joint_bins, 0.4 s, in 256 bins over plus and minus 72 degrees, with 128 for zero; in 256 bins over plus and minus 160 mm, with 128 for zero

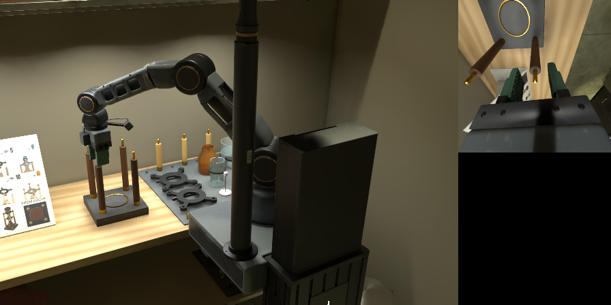R joints -42 38 78 0 65 126, 463 360 229, 1 0 -100, -100 -9 -1, 44. Torso joints 588. Base. Camera -929 735 880, 78 -47 -41, -51 -86 2

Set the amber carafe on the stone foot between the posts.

142 115 140 128 128 96 190 128 128 128 128
